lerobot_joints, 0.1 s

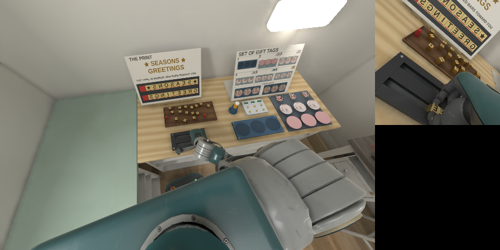R joints -20 35 -33 127 -18 -70 61, 315 -137 832, 1 -1 -100, 98 -18 1, 4, tips 16 32 124, 16 58 125, 7 45 63, -10 42 56, -22 41 51. Torso joints 820. Base. Head -20 64. Camera 109 -25 1520, 41 -15 -90, -34 -94 0
{"j1.pos": -20.3, "j2.pos": 34.9, "j3.pos": -33.2, "j4.pos": 126.9, "j5.pos": -17.5, "j6.pos": -69.5, "j7.pos": 60.8, "grip.pos": 4, "thumb_x.pos": 15.5, "thumb_y.pos": 32.3, "thumb_z.pos": 124.0, "index_x.pos": 15.9, "index_y.pos": 58.5, "index_z.pos": 125.5, "middle_x.pos": 6.6, "middle_y.pos": 44.6, "middle_z.pos": 62.7, "ring_x.pos": -9.8, "ring_y.pos": 42.3, "ring_z.pos": 56.1, "little_x.pos": -21.7, "little_y.pos": 41.3, "little_z.pos": 51.0, "t1.pos": 820.2, "forward.pos": 0.0, "left.pos": 0.0, "turn_left.pos": 0.0, "pan.pos": -20.0, "tilt.pos": 64.0}

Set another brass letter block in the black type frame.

{"j1.pos": -19.7, "j2.pos": 34.9, "j3.pos": -33.2, "j4.pos": 127.1, "j5.pos": -16.1, "j6.pos": -70.9, "j7.pos": 60.0, "grip.pos": 4, "thumb_x.pos": 15.5, "thumb_y.pos": 31.3, "thumb_z.pos": 124.0, "index_x.pos": 15.9, "index_y.pos": 59.5, "index_z.pos": 125.5, "middle_x.pos": 6.6, "middle_y.pos": 44.6, "middle_z.pos": 62.6, "ring_x.pos": -9.8, "ring_y.pos": 41.3, "ring_z.pos": 56.1, "little_x.pos": -20.9, "little_y.pos": 40.4, "little_z.pos": 51.6, "t1.pos": 820.2, "forward.pos": 0.0, "left.pos": 0.0, "turn_left.pos": 0.0, "pan.pos": -20.0, "tilt.pos": 64.0}
